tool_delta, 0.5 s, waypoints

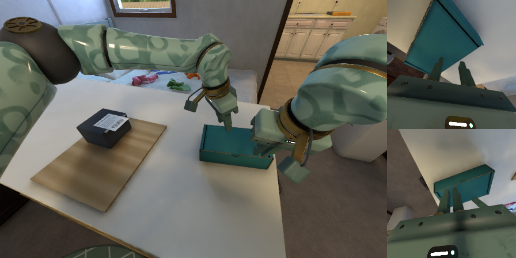R 154 268 215, -7 94 32, -97 -14 22, 8. L 94 296 352, 29 95 9, -33 1 94, 37. Base. Head 14 42. Camera 391, -1 67 74, 100 2 0

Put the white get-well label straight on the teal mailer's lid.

R424455508488515503501 L621565454459542469499 B500500500
